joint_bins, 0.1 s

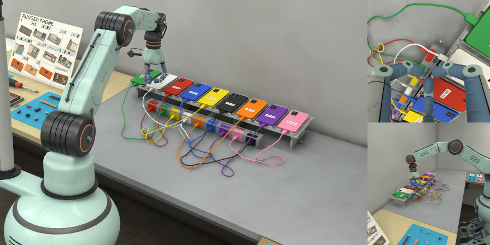R joints -10 43 59 0 75 15, 581 115 135, -12 1 -99, 99 -8 -12, 14, tips 0 -17 132, 12 7 132, -12 7 132. Torso joints 232. Base. Camera -874 -842 1019, 74 41 -53, 48 -87 0

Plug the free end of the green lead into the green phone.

128 129 127 128 128 128 21 128 128 130 132 131 130 123 131 130 128 128 128 128
